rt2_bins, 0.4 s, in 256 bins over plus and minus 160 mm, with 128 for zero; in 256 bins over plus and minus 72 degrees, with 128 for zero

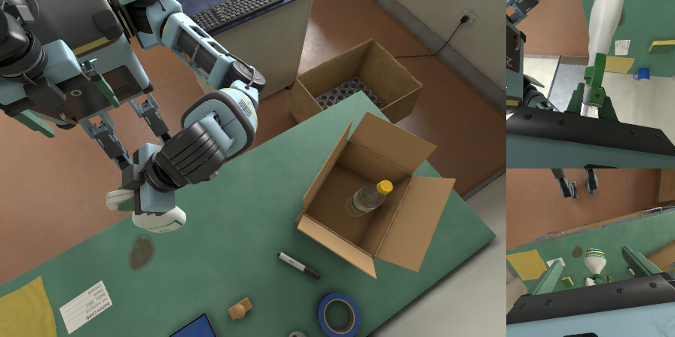R 365 32 428, 0 0 -100, 0 100 0, 110. L 511 22 345, -26 -72 -64, 94 -34 0, 24. Camera 750 163 821, -32 18 -93, 51 86 -1

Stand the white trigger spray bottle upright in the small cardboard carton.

0 128 128 128 128 128 128 0 144 148 205 128 129 162 255
